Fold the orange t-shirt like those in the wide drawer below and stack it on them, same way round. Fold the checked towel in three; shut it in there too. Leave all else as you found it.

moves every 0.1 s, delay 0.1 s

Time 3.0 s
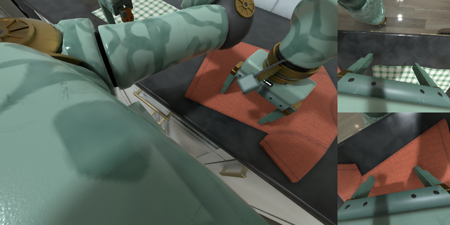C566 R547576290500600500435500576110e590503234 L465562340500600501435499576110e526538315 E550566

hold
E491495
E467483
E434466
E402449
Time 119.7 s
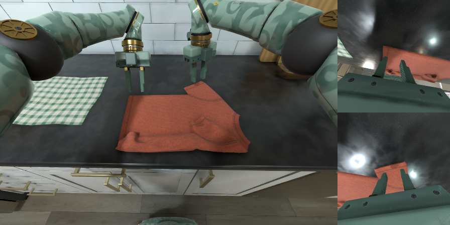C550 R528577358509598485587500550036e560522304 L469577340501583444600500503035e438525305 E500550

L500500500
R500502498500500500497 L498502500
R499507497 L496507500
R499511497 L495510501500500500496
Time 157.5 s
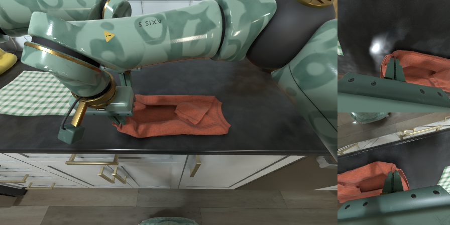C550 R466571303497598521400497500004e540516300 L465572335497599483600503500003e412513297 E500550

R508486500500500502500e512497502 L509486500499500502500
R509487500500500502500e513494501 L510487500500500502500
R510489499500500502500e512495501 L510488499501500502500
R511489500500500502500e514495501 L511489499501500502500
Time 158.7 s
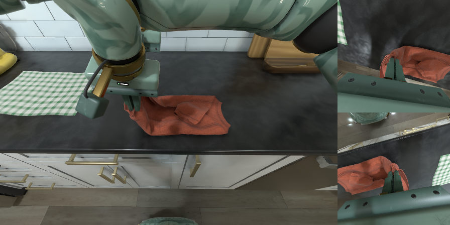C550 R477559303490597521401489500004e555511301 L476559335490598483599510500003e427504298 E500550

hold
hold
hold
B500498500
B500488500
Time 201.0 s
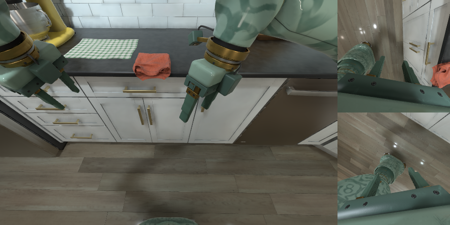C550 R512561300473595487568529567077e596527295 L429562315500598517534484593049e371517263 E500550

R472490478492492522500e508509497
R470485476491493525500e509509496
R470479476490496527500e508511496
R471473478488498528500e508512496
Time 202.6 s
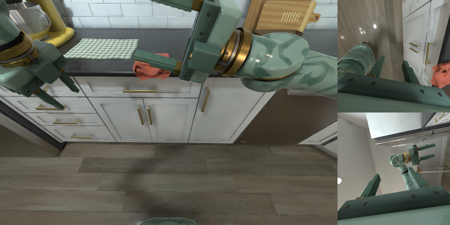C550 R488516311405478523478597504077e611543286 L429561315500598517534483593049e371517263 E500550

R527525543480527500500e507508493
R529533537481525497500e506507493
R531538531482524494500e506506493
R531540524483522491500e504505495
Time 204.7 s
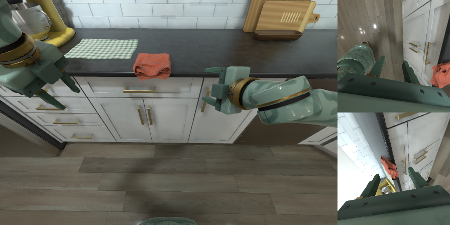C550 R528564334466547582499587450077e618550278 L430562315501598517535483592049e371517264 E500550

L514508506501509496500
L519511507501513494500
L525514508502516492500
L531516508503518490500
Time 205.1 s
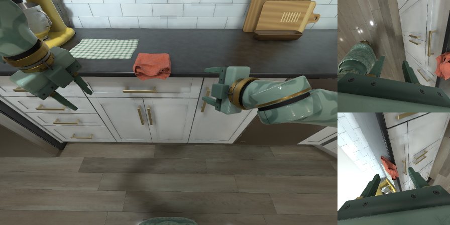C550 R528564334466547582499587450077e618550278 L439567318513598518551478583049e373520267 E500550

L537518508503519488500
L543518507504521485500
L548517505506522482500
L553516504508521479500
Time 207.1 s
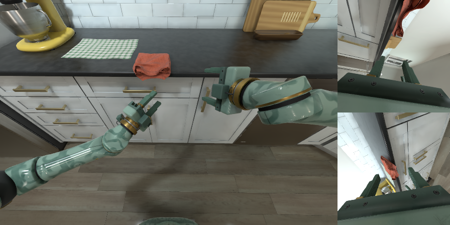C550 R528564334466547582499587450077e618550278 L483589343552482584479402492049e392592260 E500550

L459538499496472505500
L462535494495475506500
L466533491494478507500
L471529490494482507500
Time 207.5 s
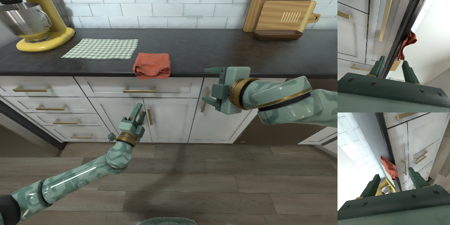C550 R528564334466547582499587450077e618550278 L467605341519492598491401494049e396600249 E500550

L475524490495485506500
L481519491496489505500
L488512493496492504500
L494506495
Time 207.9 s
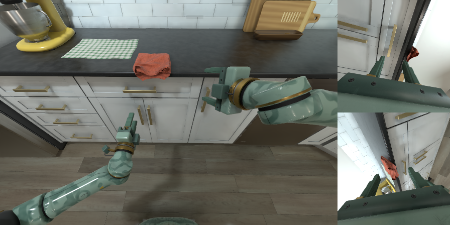C550 R528564334466547582499587450077e618550278 L458614337502500600500400500049e398603243 E500550

hold
L499500500
hold
hold
L500500514500500500503
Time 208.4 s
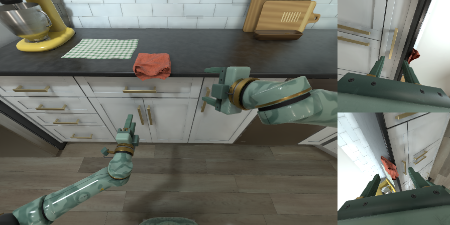C550 R528564334466547582499587450077e618550278 L457614337501500600500400500049e398603242 E500550

L501501529
L501501535e509499525
L501501534e509497525
L500501534e511497524
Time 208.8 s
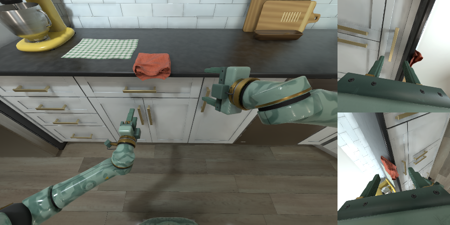C550 R528564334466547582499587450077e618550278 L458615349501500600500400500052e402603252 E500550

L501501534e512497523
L501501534500500500503e512496523
L501501534
L500501534
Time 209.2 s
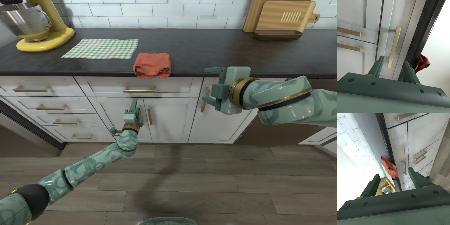C550 R528564334466547582499587450077e618550278 L458615365501499600500400499055e407601262 E500550

L500501531
L501500519
hold
hold
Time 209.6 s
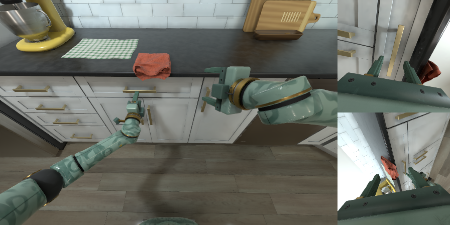C550 R528564334466547582499587450077e617550278 L458616376501500600500400500055e412600267 E500550

hold
L500500508500500500495
L500500516500500500490
L500499518
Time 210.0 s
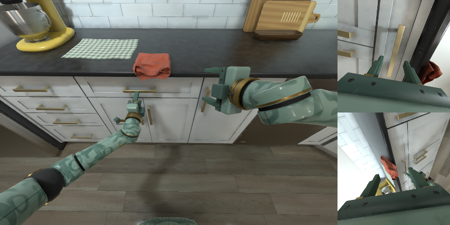C550 R528564334466547582499587450077e618550278 L458616378501500600500400500045e413599270 E500550

L500499518499500500495
L500500518
L501499517500500500500
L500499510
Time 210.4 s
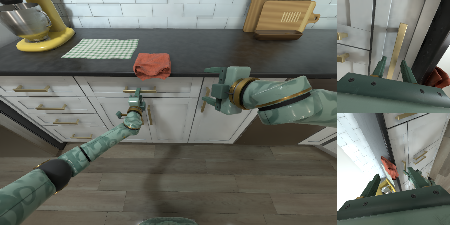C550 R528564334466547582499587450077e618550278 L458616387500500600500400500040e418597275 E500550

hold
hold
hold
L500500500500500500495
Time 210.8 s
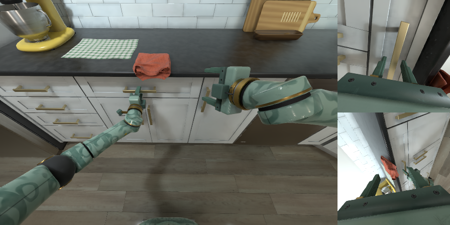C550 R528564334466547582499587450077e618550278 L458616388501500600500400500040e418596276 E500550

hold
L500499500500500500495
hold
L500499499500500500495
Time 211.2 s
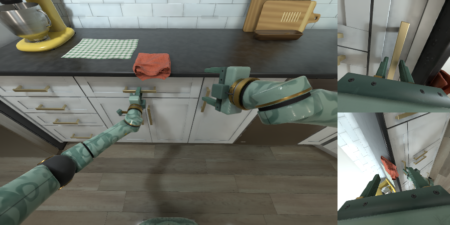C550 R528564334466547582499587450077e618550278 L458616389501500600500400500030e418596276 E500550

hold
L499500499500500500495
hold
L500499500500500500495
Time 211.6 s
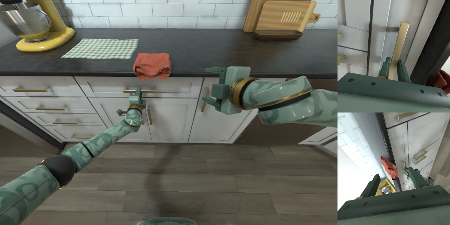C550 R528564334466547582499587450077e618550278 L458616388501500600500400500020e418596276 E500550

hold
L500500500500500500495
hold
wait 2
L500500495
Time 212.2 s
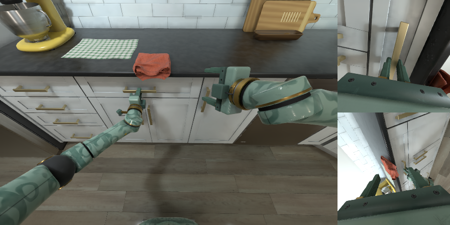C550 R528564334466547582499587450077e618550278 L458616389501500600501400500017e418596276 E500550

L500500490
L500500486e491502493
L501500482
L501500473
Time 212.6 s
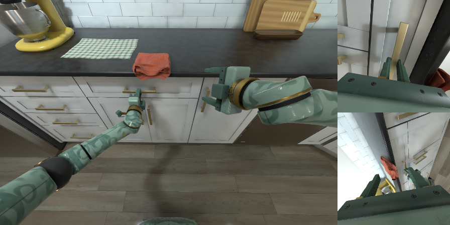C550 R528564334466547582499587450077e618550277 L458616384500500600501400500017e416597274 E500550

L501500464
L500499462500500499497
L499498474
L500499488501500500497
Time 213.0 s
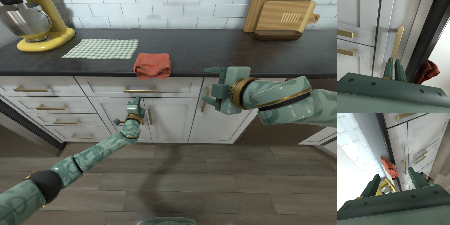C550 R528564334466547582499587450077e618550278 L458616372500501600500400501007e410601265 E500550

hold
hold
L500499507500500500521
L500499514500500500540
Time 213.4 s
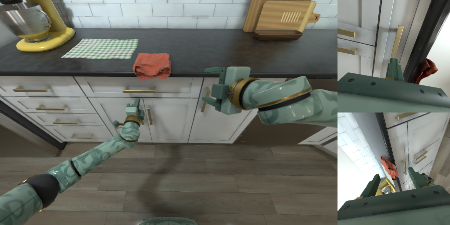C550 R528564334466547582499587450077e618550278 L458616372501500600500400500003e410601265 E500550

L500500516500500500539
L500499516500500500507
L500499515
L500499515
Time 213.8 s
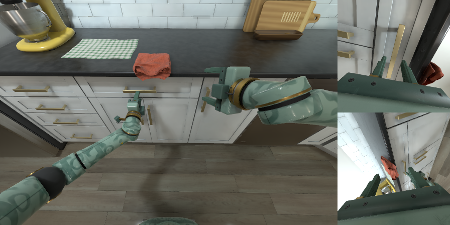C550 R528564334466547582499587450077e618550278 L458616381501500600500400500041e414599270 E500550

L500500515
L500500515
L501500514
L500499513
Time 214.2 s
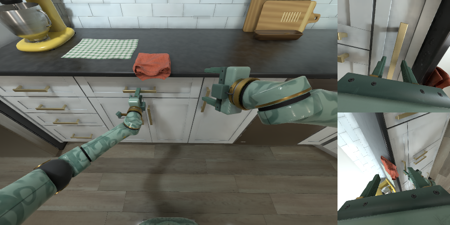C550 R528564334466547582499587450077e618550278 L458616387500500600500400500041e417597275 E500550

L500499508
hold
hold
hold
L500499500500500500460
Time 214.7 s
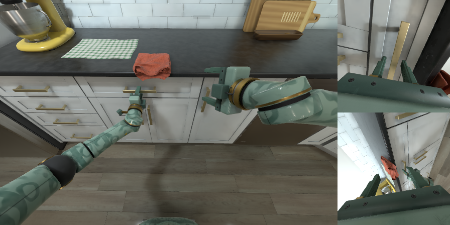C550 R528564334466547582499587450077e618550278 L458616389501500600500400500041e419596276 E500550

hold
hold
hold
hold
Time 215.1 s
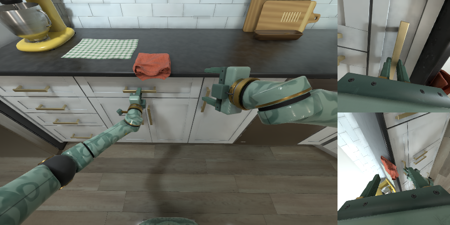C550 R528564334466547582499587450077e618550278 L458616389501500600501400500017e419596276 E500550

hold
L500500494
L500500490
L500500486
L500500481
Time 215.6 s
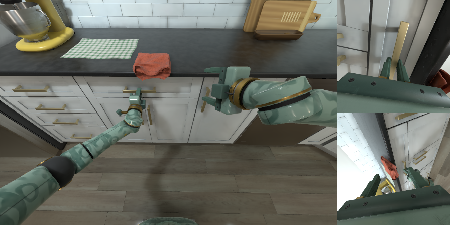C550 R528565334466547582499586450077e618550277 L458615387500500600501400500017e417597274 E500550

L501500471
L500500464e482508478
L500499464e482507478
L500499468e486507480
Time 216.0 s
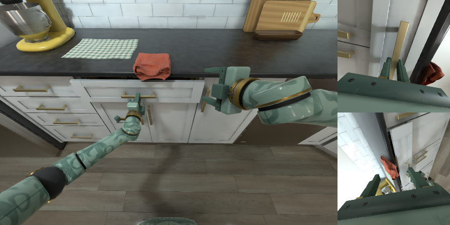C550 R528564334466547582499587450077e618550278 L458616374500500600501400500017e411600267 E500550

L500499469e487506480
L500499469
L500499468
L500499468
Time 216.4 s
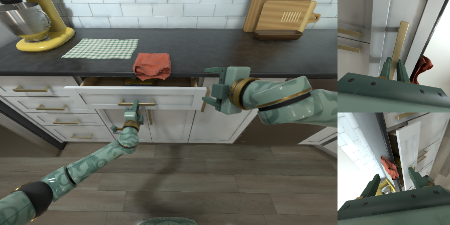C550 R528564334466547582499587450077e618550278 L458616361500500600501400500017e405603257 E500550

L500499468
L501499468
L501499467
L501499467e491501481
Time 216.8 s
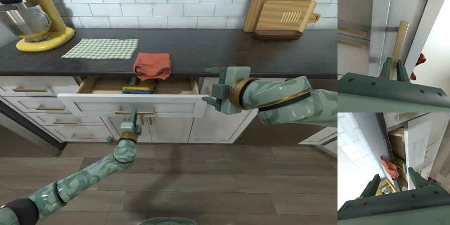C550 R528564334466547582499587450077e618550278 L458616347501500600501400500017e402604247 E500550

L501499468e491500482
L501499468e493500481
L501499468e493500480
L501499467e494499479
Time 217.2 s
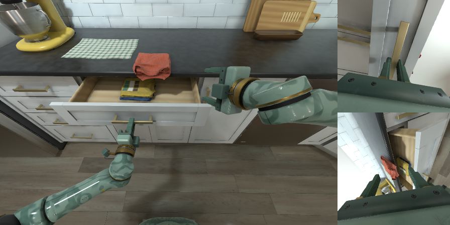C550 R528564334466547582499587450077e618550278 L458616333501500600501400500017e398604239 E500550

L501499467e494499479
L502499467e495498480
L502499467e495498481
L502499467
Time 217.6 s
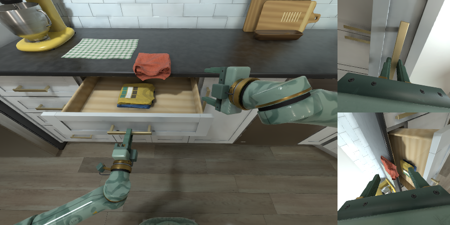C550 R528564334466547582499587450077e618550278 L458616319501500600501400500017e395603230 E500550

L502499467
L502499467
L502499467
L502499467
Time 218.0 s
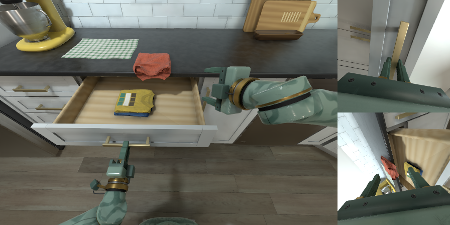C550 R529564334466547582499587450077e618550278 L457616305501500600501400500017e393601221 E500550

L502499467
L503499468e497495485
L503499475
L503499482
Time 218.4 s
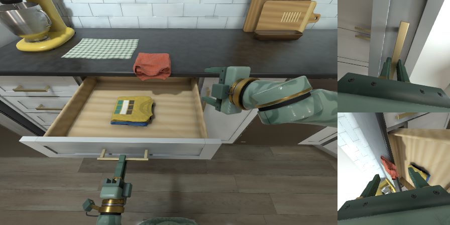C550 R529564334466547582499587450077e618550278 L457616293500500600501400500017e391599215 E500550

L503499485
L503499485
L503499484
L503499485
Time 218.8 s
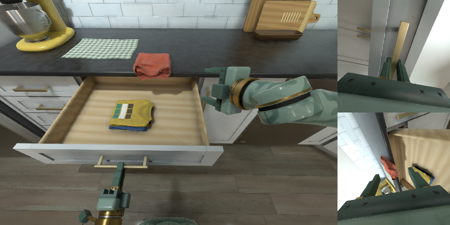C550 R529564334466547582499587450077e618550278 L457616287500500600500400500017e390598211 E500550

L503499490
hold
hold
L503499497
L503499494
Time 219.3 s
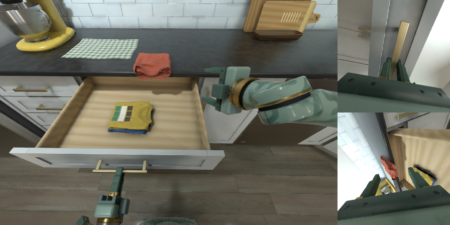C550 R529564334466547582499587450077e618550278 L457616285500500600500400500017e390597210 E500550

L503499492
L502499492
L502499491
L502499489
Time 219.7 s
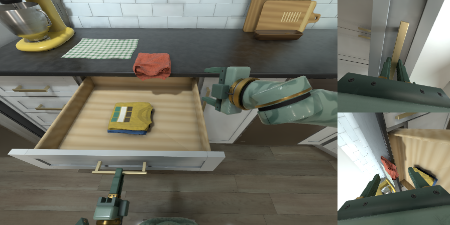C550 R528564334466547582499587450077e618550277 L457616283500500600500400500017e390597209 E500550

hold
hold
L502499494
L501499499
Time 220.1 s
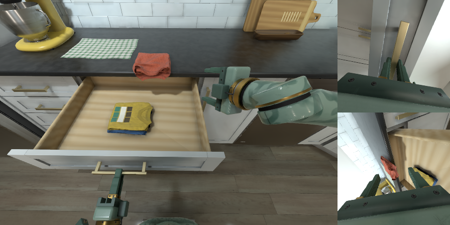C550 R528564334466547582499587450077e618550277 L457616283500500600500400500017e390597209 E500550

L501499500
hold
hold
L501499499500500499529
hold
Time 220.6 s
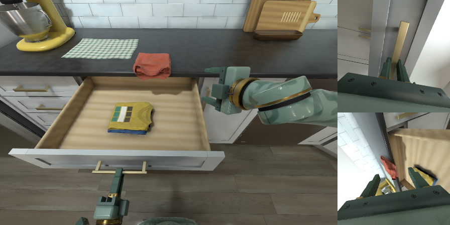C550 R528564334466547582499587450077e618550278 L457616284500500600500400500018e390597209 E500550

hold
hold
hold
hold
L496499494
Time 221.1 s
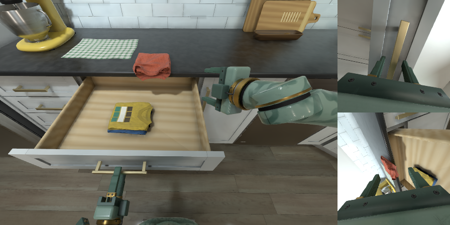C550 R528564334466547582499587450077e618550278 L457616284500500600500400500046e390597209 E500550

L492499489
L491500487
L492500487
L492500487
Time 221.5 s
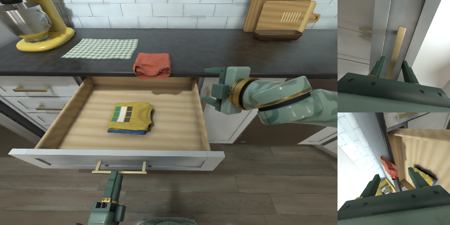C550 R528564334466547582499587450077e618550278 L454616279501500600500400500046e387593207 E500550

L490499488500501501503e489489500
L482495492500505501500
L472491496500510500500
L468490498500512499500
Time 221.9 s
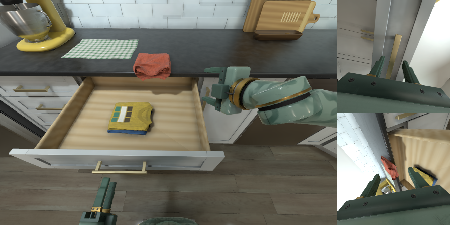C550 R528564334466547582499587450077e618550278 L445614275509500600500400500049e376582209 E500550

L468490498501512500504
L468490498501512500500
L468489498500512500500
L468489498500512500500
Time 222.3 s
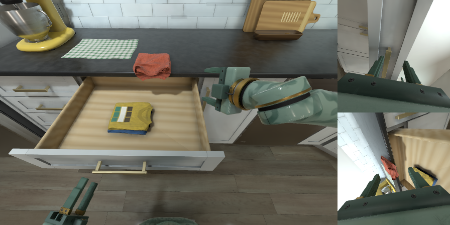C550 R528564334466547582499587450077e618550278 L433610274526500597500400500053e363560220 E500550

L469488498500511500506
L474481499500510500500
L479473501501509500504
L481470502501509500500
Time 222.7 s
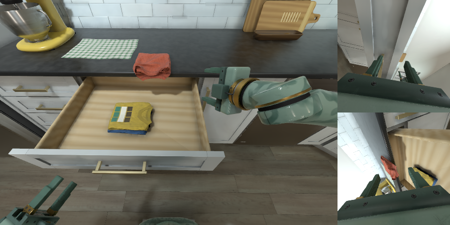C550 R528564334466547582499587450077e618550278 L420603274542501591500400501063e360538231 E500550

L482469501501509500505
L481468501501509500500
L481468501501509500504
L481469501501509499500
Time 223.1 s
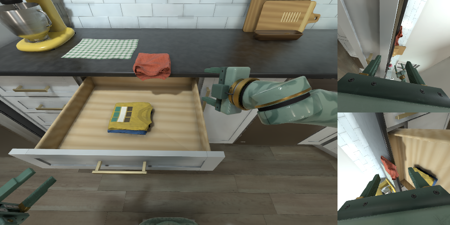C550 R528564334466547582499587450077e618550278 L412589274555501583501400500072e364518242 E500550

L482470504500508499505
L488472515499503500500
L495476526498498500506
L498478531497497500500
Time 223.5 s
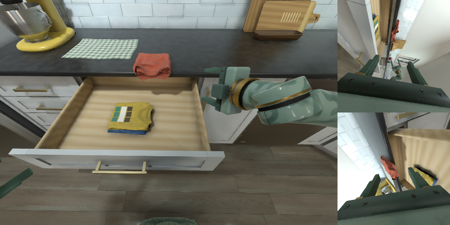C550 R528564334466547582499587450077e618550278 L406576279562502578501400502083e371502245 E500550

L497479532496497500505
L497478532496497500500
L498479529497497500500
L499487518498497500500
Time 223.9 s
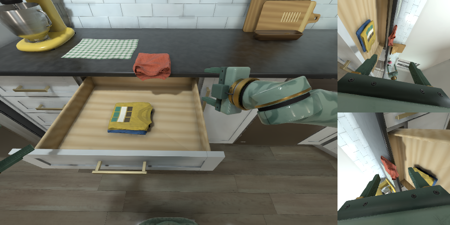C550 R528564334466547582499587450077e618550278 L405567293559507580501400509088e379490246 E500550

hold
hold
hold
hold
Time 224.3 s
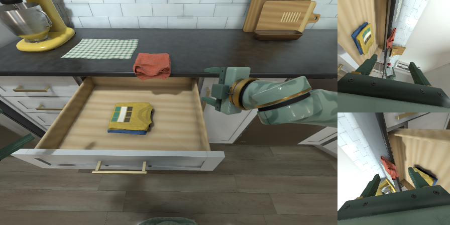C550 R528564334466547582499587450077e618550278 L405565296557508581500401510088e380489246 E500550

hold
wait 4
L498498502502498500500
L495494506506495499500
L491490509511492499500
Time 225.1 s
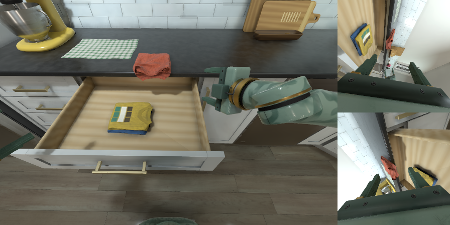C550 R528564334466547582499587450077e618550278 L404564297554505584499400506088e378490244 E500550

L487486512514487498500
L482483514516483498500
L479482515518480497500
L476481515519477496500
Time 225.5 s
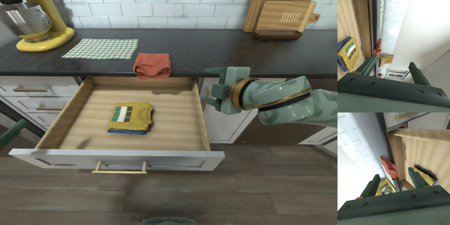C550 R528564334466547582499587450077e618550278 L396557304533481593498402481088e371497236 E500550

L474483514517474495500e480536477
L474487514515471493500e480544480
L476491514512471491500e482551486
L481497516507472490500e485555493
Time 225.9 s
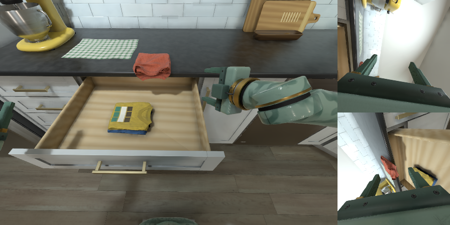C550 R529564334466547582499587450077e618550278 L385551310490459591501409459088e363516227 E500550

L490502519502474488500e488558502
L502506523497479487500e494559515
L515508528492485487500
L527517532487493482500
